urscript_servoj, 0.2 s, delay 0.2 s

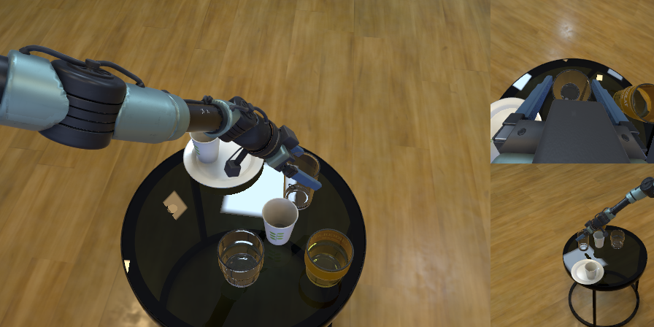R joints 30 61 -122 41 37 -27 83, 657 -112 591, 58 -19 -79, -31 -95 0, 80. Torso joints 522. Camera 228 -499 1336, 36 50 -79, 81 -59 -1
servoj([0.5271, 1.0638, -2.1280, 0.7141, 0.6468, -0.4638, 1.4420])
rq_move(0)
set_torso([0.522])

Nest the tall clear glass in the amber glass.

servoj([0.5289, 1.0632, -2.1252, 0.7189, 0.6393, -0.4729, 1.4521])
rq_move(43)
